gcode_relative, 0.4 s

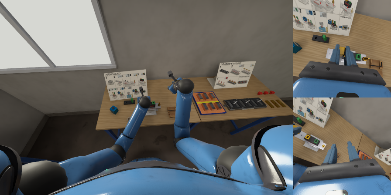R 579 -218 387, 71 -1 -71, 49 -71 50, 35. L 601 -12 228, 71 2 -71, 2 -100 -1, 19. Base. Camera 105 -6 893, 60 -4 -80, -7 -100 0

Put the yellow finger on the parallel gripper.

T2 G91 G1 X7.8 Y-33.4 Z-23.2 A0.0 B0.0 C0.0 S7.7
